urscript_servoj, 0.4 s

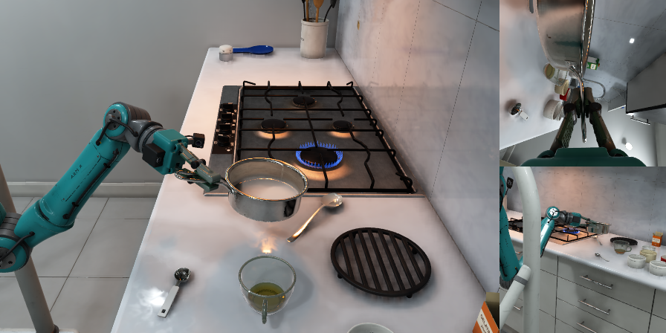R joints -11 15 123 -52 -73 109, 917 -63 1061, 76 -63 -18, 28 6 96, 5. Camera 993 -703 1462, -1 86 -50, 100 1 0
servoj([-0.1850, 0.2555, 2.1531, -0.9075, -1.2821, 1.9073])
rq_move(242)

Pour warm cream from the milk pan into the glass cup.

servoj([-0.1061, 0.2731, 2.2006, -0.9480, -1.4010, 1.8226])
rq_move(255)
